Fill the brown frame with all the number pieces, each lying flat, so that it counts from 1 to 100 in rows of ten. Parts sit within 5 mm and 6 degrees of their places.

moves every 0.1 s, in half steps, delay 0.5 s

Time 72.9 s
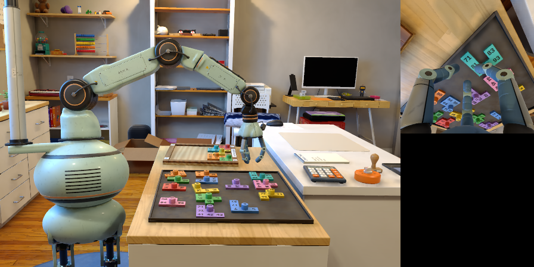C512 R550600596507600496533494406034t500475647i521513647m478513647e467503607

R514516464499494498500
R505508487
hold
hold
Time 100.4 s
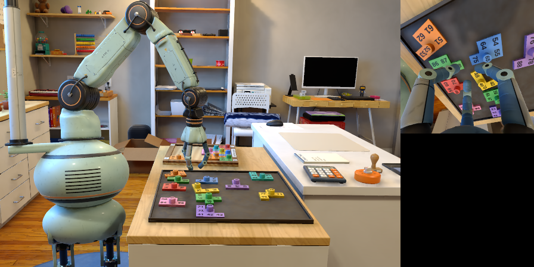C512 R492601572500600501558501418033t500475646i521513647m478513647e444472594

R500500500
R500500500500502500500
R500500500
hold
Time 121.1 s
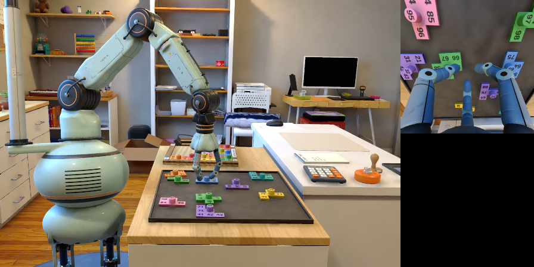C512 R501600542500600501554499584034t500475647i522512647m479513647e448480576

R507520441499512498500
R503516465
R502508486
hold
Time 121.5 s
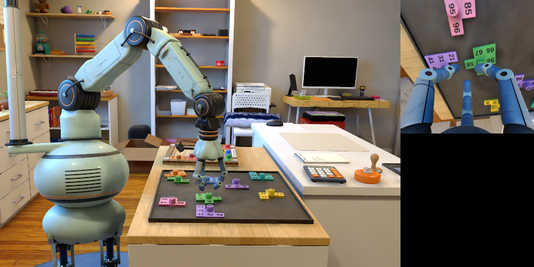C512 R503601520500600501566499575034t500475647i522512647m479513647e449489562

hold
hold
R503516501498502501500t500502499i496498499m503498499
R505530502t500505498i493496497m507496497
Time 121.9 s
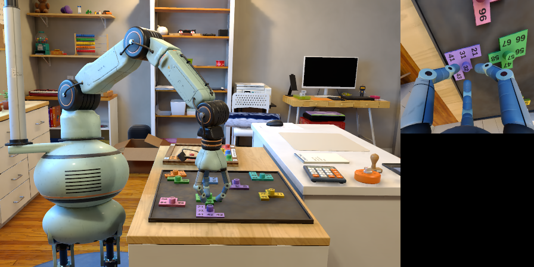C512 R504605508500600501571499570034t500475647i522512647m479513647e449495556

R504534503t500505500i495497500m504497500
R501530502t500503501m502498501
R500518500t500502501i498499501m501499501
Rt500504500i496498500m503498500
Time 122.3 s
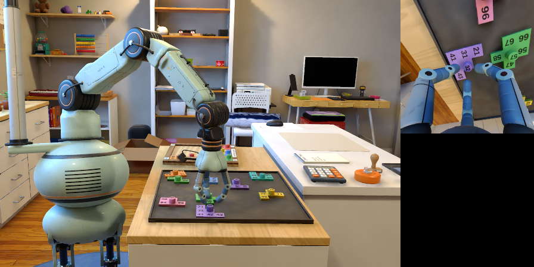C512 R504605508501600500571500570033t500475647i521512647m479513647e450495557

Rt500505500m504498500
R500498500t500499500i501500500m504498500
R500488500t500501500i499499500m501500500
R500476500t500504498i494496497m504498498
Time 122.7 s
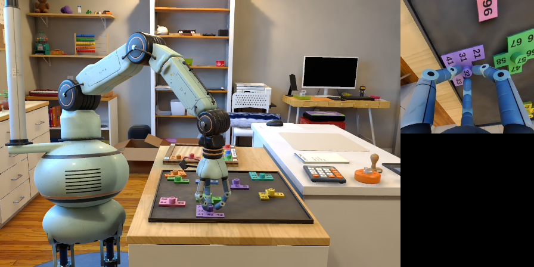C512 R505612509500600500572500570023t500480646i516509647m483510646e452499556

R500464500t500507497i492496496m504497497
R501458502t500506498i493496497
R500464518500504500500
R501474538500510500500
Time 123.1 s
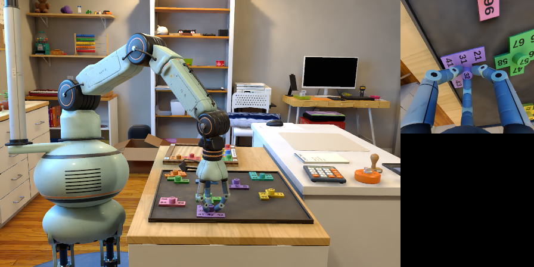C512 R505612509500600500572500570019t500481647i515509647m486508647e451498556

R502482564500516500500m505497498
R503488583501520502500
R505494596501522502500
R504498603500524500500
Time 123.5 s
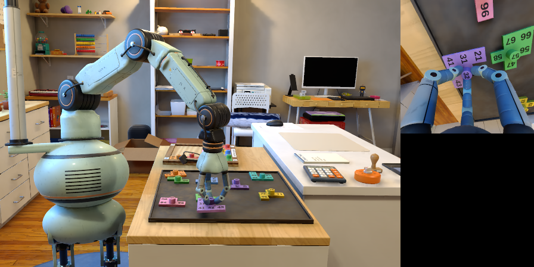C512 R505604509500600500572500570016t500483646i513509646m486508646e449493558

R502500604500526500500
R503500606502526499500
R505500605502526499500t500506497i494494496m506497497
R503500606501524502500i493494496m507496497
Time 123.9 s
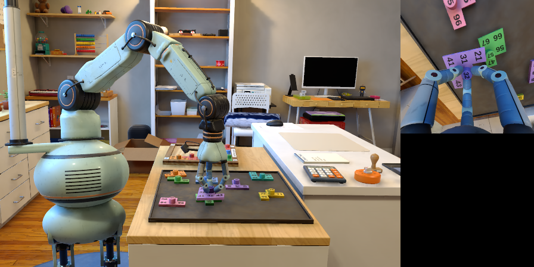C512 R505601524500600500580500560016t500483647i513509647m486508646e450486569

R503500606501524502500t500507497
R503500606500526500500
R503498606502526499500
R505498605502526499500
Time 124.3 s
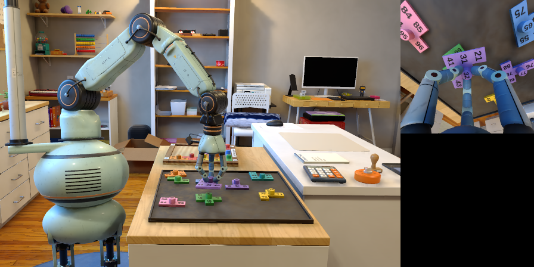C512 R506601548501600500590500543016t500483647i513509647m486508646e450480583

R505500605501524502500
R505500605501524502500
R503500606502526499500
R503500606502526499500
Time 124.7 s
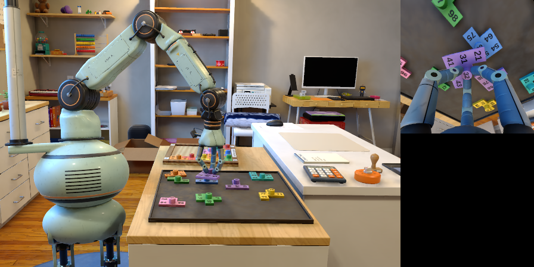C512 R507601571500600499597500525016t500483646i513508646m486508646e449477597

R503500606500526500500
R503500606500526500500
R503500606502526499500
R505500605502524499500
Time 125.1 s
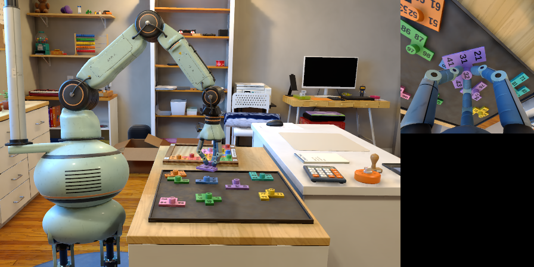C512 R508601594500600499600500506016t500483646i513508646m486508646e448477611

R505500605501524502500
R505500605501526502500
R505500605502526499500
R503500606502526499500
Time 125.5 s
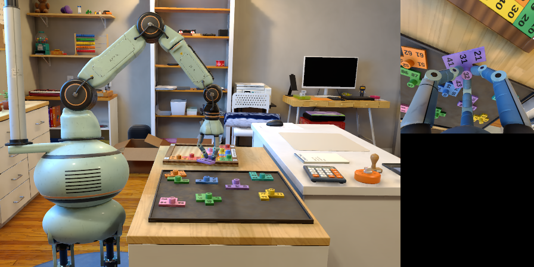C512 R509601618500600499599500486016t500483646i513508646m486508646e446478623

R504500607500526500500
R505500605500524500500
R505500605502524499500
R503500606502526499500
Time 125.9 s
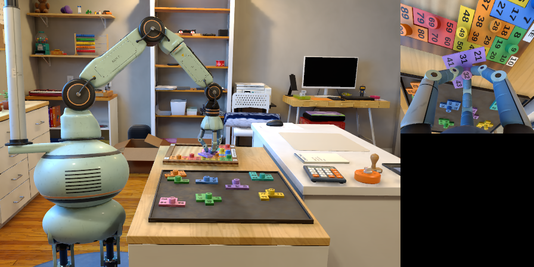C512 R510601641500600499595500468016t500483646i513508646m486508646e445481634

R503502606502526499500
R505502605500526500500
R505504600500524500500
R502508590502522499500
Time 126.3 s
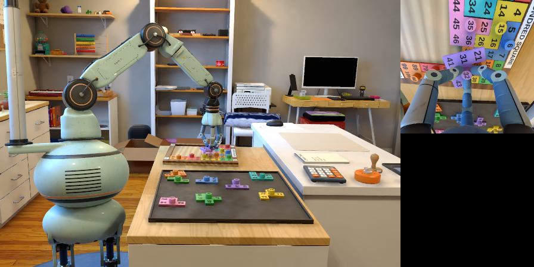C512 R511600664500600499587500450016t500483646i513508646m486508646e444487645

R501512571502516499500
R503514547502510499500
R503510523502506499500
hold
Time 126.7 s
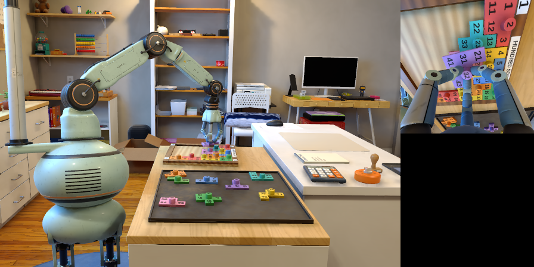C512 R512601687499600499575500434016t500483646i513508646m486508646e445497654

R500498500
hold
hold
R498498496509498505500
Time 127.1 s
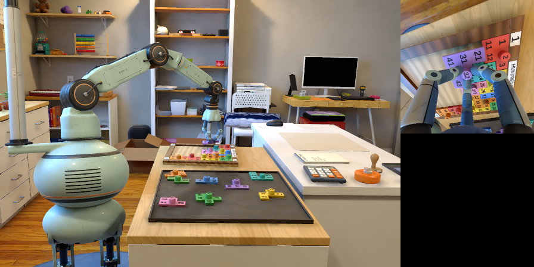C512 R513603701500600500568500426016t500483646i513508646m486508646e446505659

R496500491518496509500
R498508492
R500516496506500504500
R498520501501500502500
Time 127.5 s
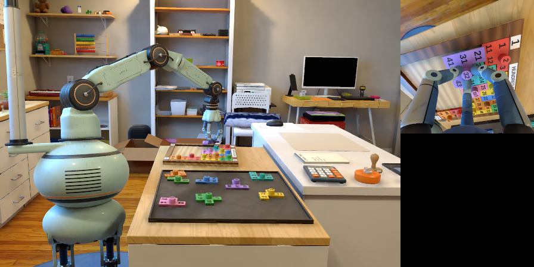C512 R513603701500600500567500426016t500483646i513508646m486508646e446505659

R500518500
R500514500
R500514500
R502514499
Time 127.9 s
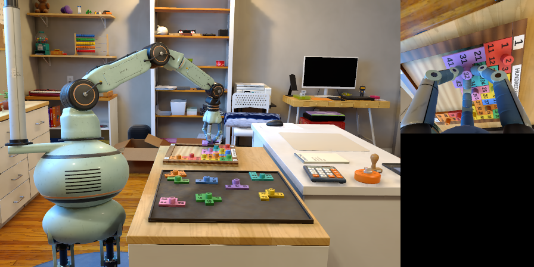C512 R512605700496600509568509428016t500483646i513508646m486508646e447504656

R504512500
R503506501500502500500
hold
R500500500
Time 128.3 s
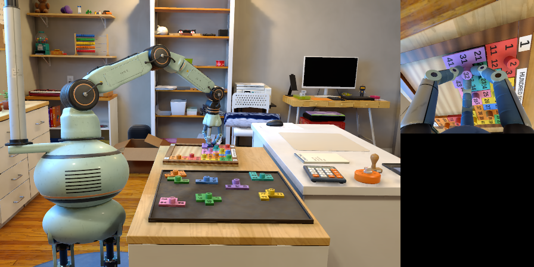C512 R512609700495600508568509428016t500483646i513508646m486508646e448506657

Ri493493496m505495497
Rt500505498i495495497m504496498
Rt500502499i498498499m502499499
Rt500499500i501501500m499501500
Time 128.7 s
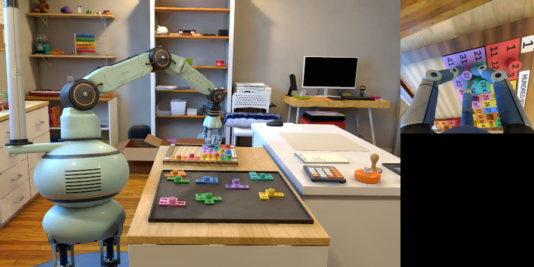C512 R512610700495600508568509427016t500483646i513508646m486508646e448507657

Rt500497500i503502500m497502500
Rt500496500i504502500m496502500
Rm497502500
Ri503501500
Rm499501500
R500496500i501501500
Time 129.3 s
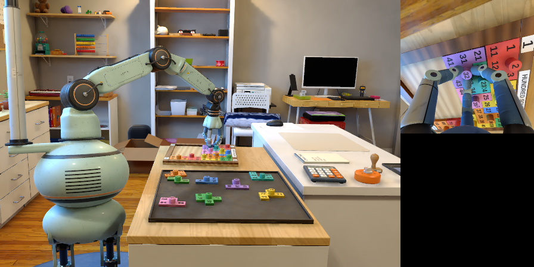C512 R512610700495600508568509427019t500481647i515509647m485508646e448507657

R500480500
R499462498t500497500i503502500m497502500
R494460483
R487468464500502500500
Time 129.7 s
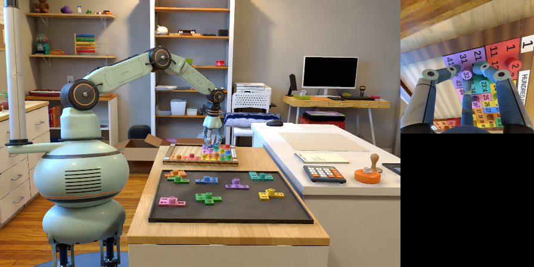C512 R512610700495600508568509427026t500478647i518511647m482510646e448507657

R479478439498504501500m498501500
R472484420497506499500
R466492408497506499500
R465498401497506499500
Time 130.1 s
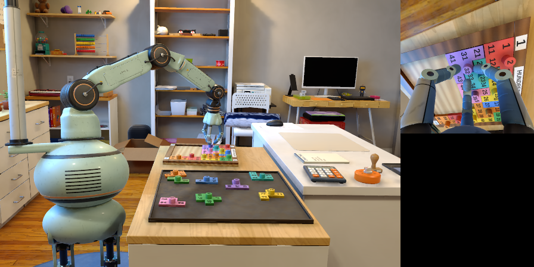C512 R512604699496600508568509427031t500476647i521512647m480512646e447502656

R464500400496508500500
R464500400496508500500
R463500398496506500500
R463498398497506499500
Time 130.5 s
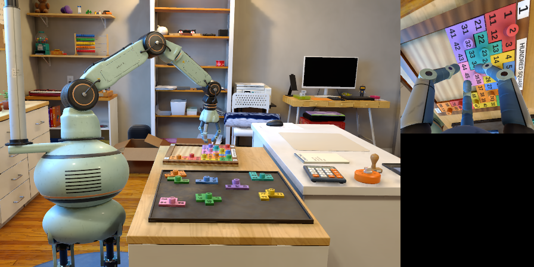C512 R506600682497600508565508425034t500475647i522513647m478513646e442489649

R463498398497506499500
R464500400496506500500
R464500400496508500500
R464500400496508500500
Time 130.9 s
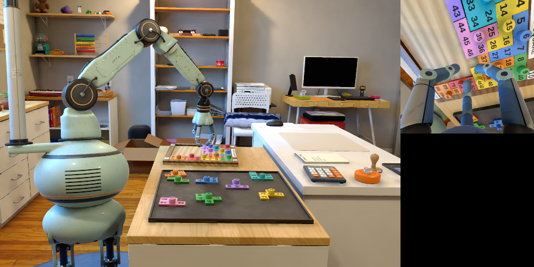C512 R498601660498600506561506421034t500475647i522513647m478513646e438478641

R463500398496506500500
R464500400496506500500
R464502400496508500500
R464502400496508500500
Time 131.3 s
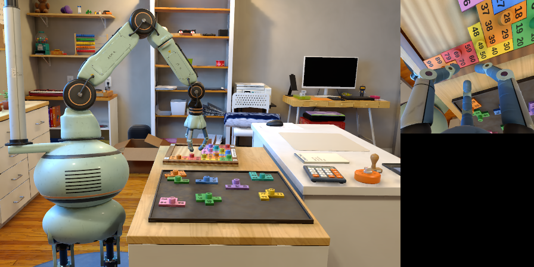C512 R490600638499600504557504418034t500475647i522513647m478513646e435471632

R467506405496506500500
R471510414496506500500
R479518435
R484522454498502501500
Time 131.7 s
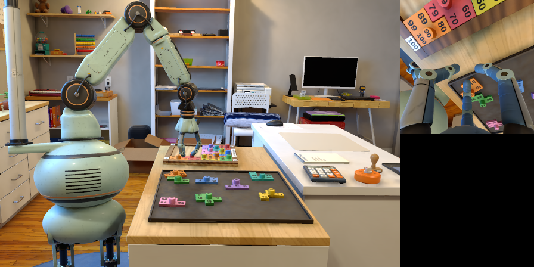C512 R482601615500600502552502415034t500475647i522513647m478513646e433466622

R490514476498502501500
hold
hold
hold
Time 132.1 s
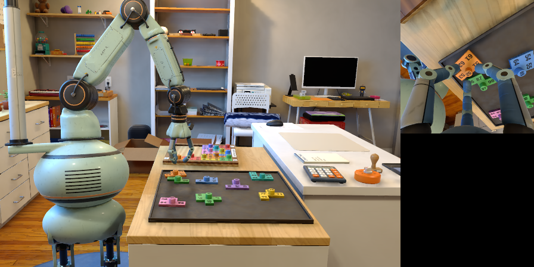C512 R475603597500600501549500413034t500475647i522513647m478513646e434465612

hold
hold
R500516500t500503499i497498499m502499499
R498532501t500506498i493496497m506496498
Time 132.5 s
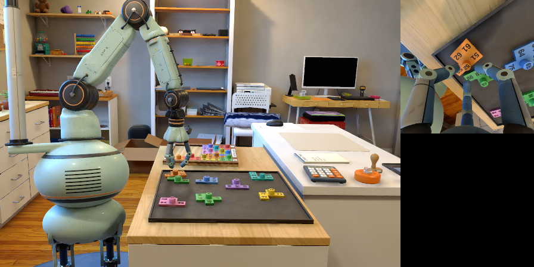C512 R474605594500600500548500412034t500475647i522513647m478513646e436466611

R500536500t500505500i496497500m503498500
R500530500t500503501i498498501m502499501
R500518500t500503501i499499501m502499501
Rt500505500i497498500
Rt500505500i496498500m504498500
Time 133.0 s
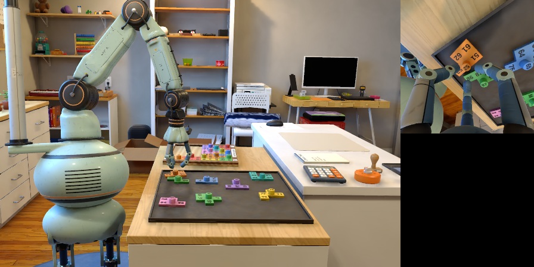C512 R474607594500600500548500412031t500477646i520512646m479512646e439468611

R500496500t500505500i496498500m504498500
R500486500t500500499i500501500m501499500
R500474500t500503498i496498498m504498498
R500464500t500507496i492495495m508495495
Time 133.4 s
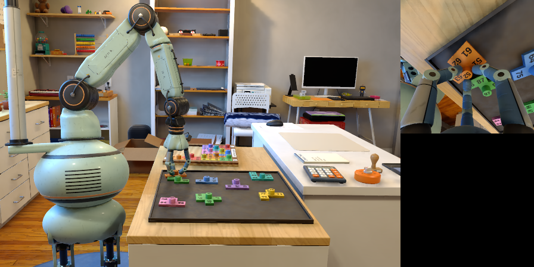C512 R474612594500600500548500412022t500482647i517509646m483510646e442470610

R502460504t500505498i494496497m505497497
R504466518500494500500
R509474536500488500500
R514484560500480500500
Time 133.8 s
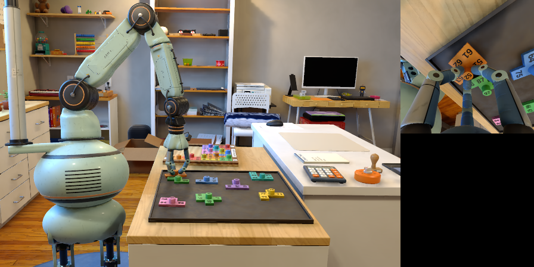C512 R474610594500600500548500412018t500484647i515509647m484509647e440468611

R517490579500472500500
R521494592500468500500
R523498600502466499500i494496497m505497497
R524500602503464501500t500505498i493496497m506496497
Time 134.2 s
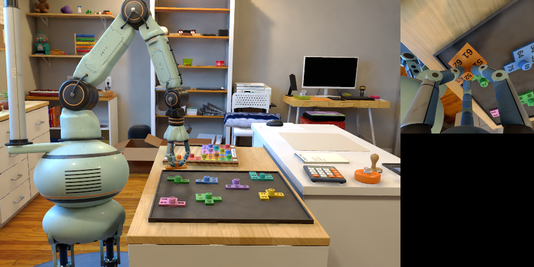C512 R474602597500600500551500414016t500485646i514508646m485509646e433464613

R524500602503464501500t500506498i492495496m507496497
R524500602500464500500
R524500602502464499500
R524502602503464501500t500506497
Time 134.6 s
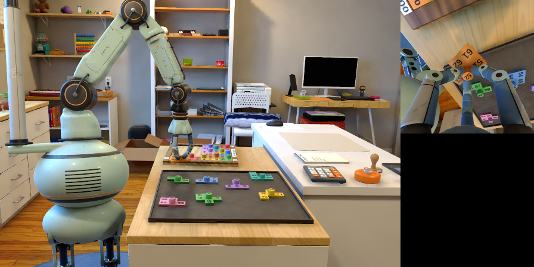C512 R479600614500600499568499426016t500485646i515508646m485509646e431465624

R523502600503464501500
R524500602502464499500
R524500602502466499500
R524500602502466499500
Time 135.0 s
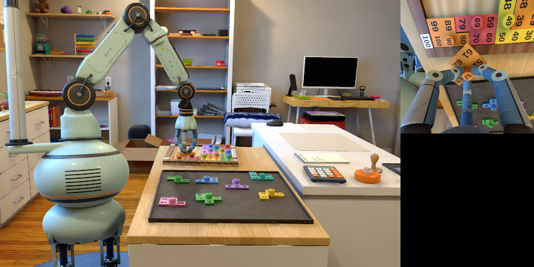C512 R484600637500600499585499447016t500485646i514508646m485509646e431469635

R524500602502464499500
R523502600500464500500
R523502600500464500500
R523504596503468501500
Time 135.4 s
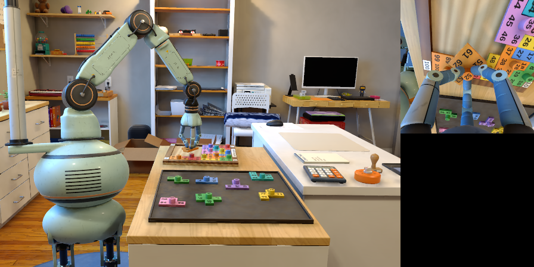C512 R489600659500600499596500472016t500486646i514508646m485509646e432475644

R520508586503470501500
R515512566502476499500
R510514547502484499500
R505510524502492499500
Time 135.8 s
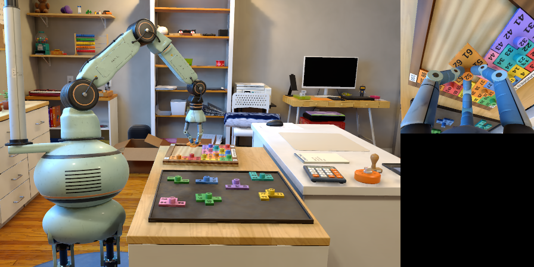C512 R494601682500600499600500499016t500486646i514508646m485509646e434484653

hold
hold
hold
R497508499503502501500
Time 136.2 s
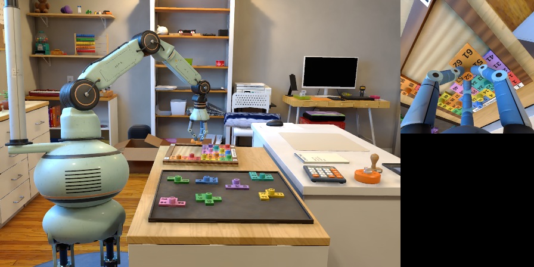C512 R498603699500600499598500519016t500486646i514508646m485509646e437494660

R494518501
R496520500501502502500
R498518501
R500514500
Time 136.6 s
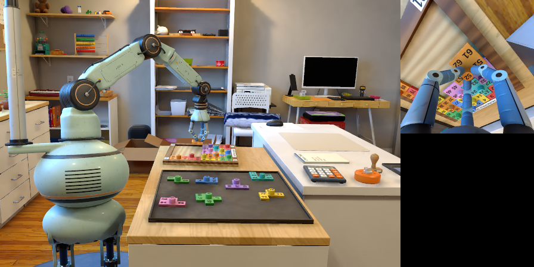C512 R498603701500600500598500521016t500486646i514508646m485509646e437494660

R500514500
R503514501
R504512504
R504506503
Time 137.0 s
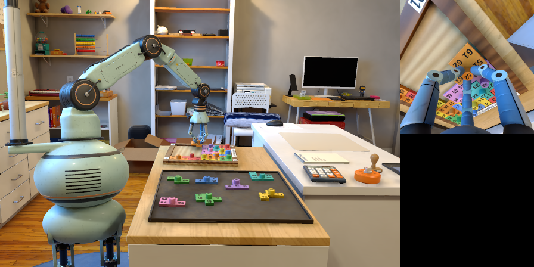C512 R497607701499600501598501520016t500486646i514508646m485509646e438496661

hold
hold
R500500500t500504498i494496497m505497497
Rt500501499i498499499m502499499
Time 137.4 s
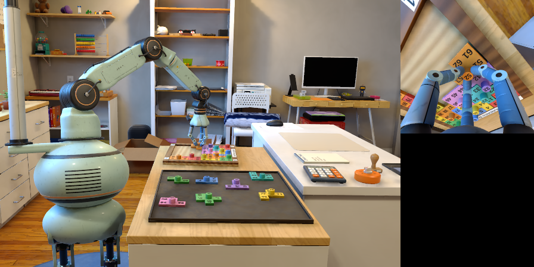C512 R498610701499600501598501520016t500486646i514508646m485509646e439498661

Rt500499500i501501500m499501500
Rt500497500i503502500m497502500
Rt500496500i504502500m496502500
hold
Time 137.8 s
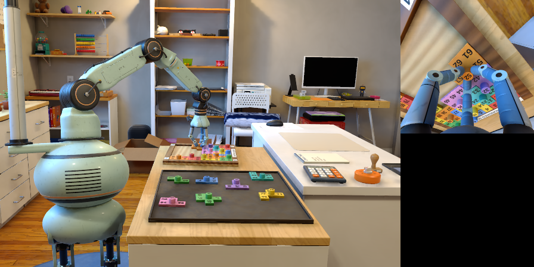C512 R498610701499600501598501520016t500485646i514508646m485509646e439498661

Rt500496500i502501500m500500501
Rm500500501
R500496500
R500480500
R501462497t500496500i503502500m497502499
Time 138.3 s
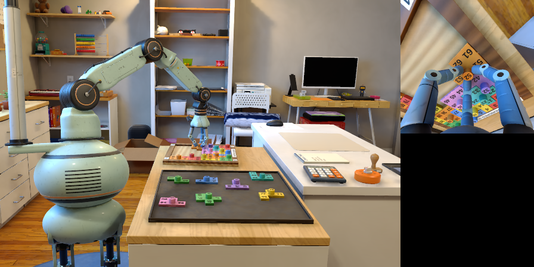C512 R498610701499600501598501520024t500482646i518510646m482511646e439498661

R500460482m497502499
R501468462m498501500
R504478436
R506484417
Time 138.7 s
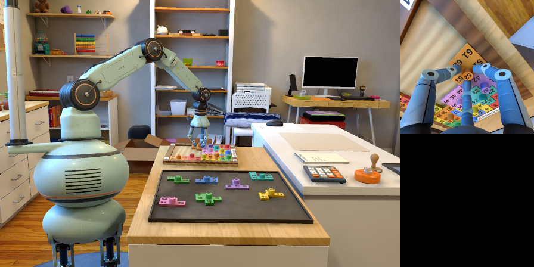C512 R498610701499600501598501520027t500478646i519510646m481511647e439497661

R505492402
R504498395498498501500
R505500393
R507500392
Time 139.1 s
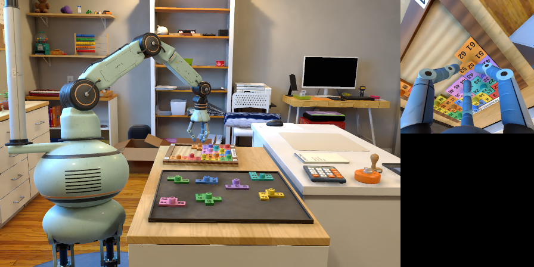C512 R498602695499600501598500520034t500475646i521512646m479512646e437490656

R504500391
R505498393
R506500394499498498500
R505500393
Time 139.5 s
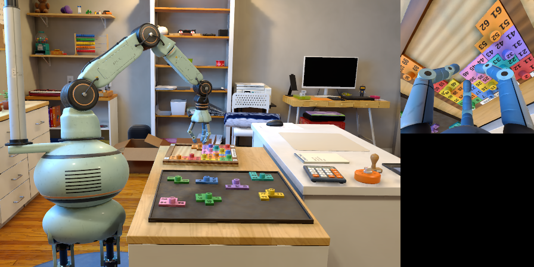C512 R499601674499600501598501521034t500475646i522512646m479512647e438482647

R505500393
R507500392
R505500393
R505500393
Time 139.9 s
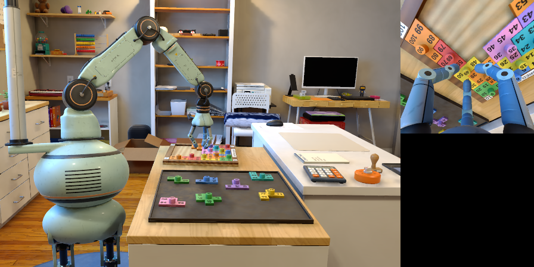C512 R500600650499600501598501521034t500475646i522512646m479512647e440477636

R505500393
R506500394497498499500
R505502393
R506504394
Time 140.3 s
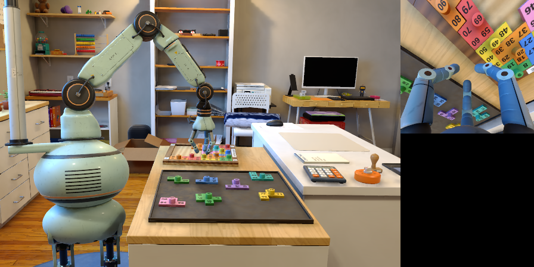C512 R502600626500600501598500522034t500475646i522512646m479512647e442474625

R507506401
R505508411
R503516429
R503520452
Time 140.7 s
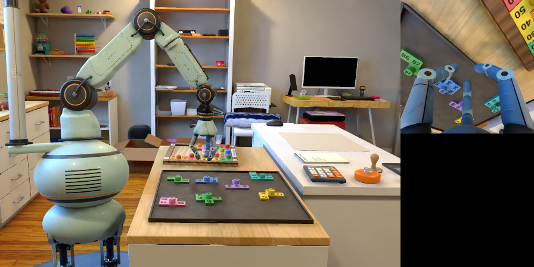C512 R503600602500600501597500523034t500475646i522512646m479512647e445474612

R501514475
hold
hold
R501500502
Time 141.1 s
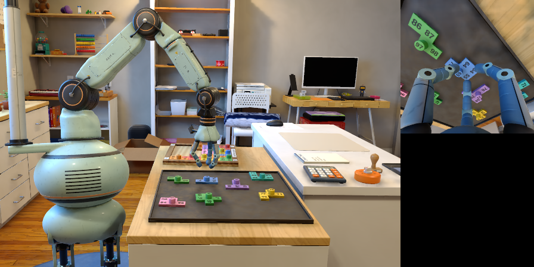C512 R503602583500600500597500523034t500475646i522512646m479512647e448475603

R502504499
R503516501500498500500t500503499i496498499m505497498
R503528501t500504500i497498500m504498500
R503534501i497498500
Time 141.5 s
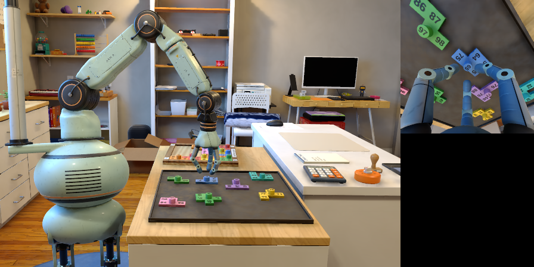C512 R504604577500600500597500523034t500475646i522512646m479512647e450477599

R500530500t500503501i497498501m503499501
R500518500t500504500i497498500m504498500
R500506500t500505500i496498500m504497500
Rt500505500i496498500m504497500
